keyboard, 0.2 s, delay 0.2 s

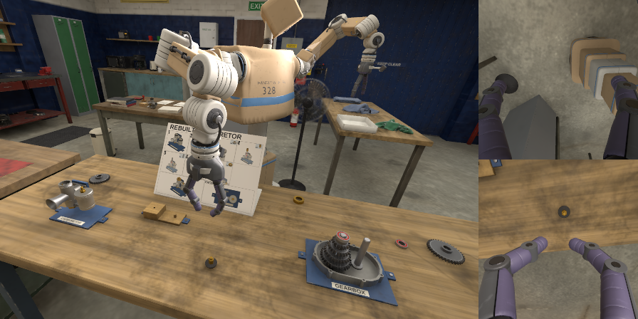R -65 348 428, -1 100 1, 92 1 -40, 26, tips 0 -21 146, 0 21 147. L 617 153 1145, -1 100 0, -70 0 -71, 126, tips 0 75 146, 0 -74 147. Base. Camera 544, 2 44 90, 100 -5 0

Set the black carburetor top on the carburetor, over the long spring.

R> a2 w1 L> a3 r1 w1
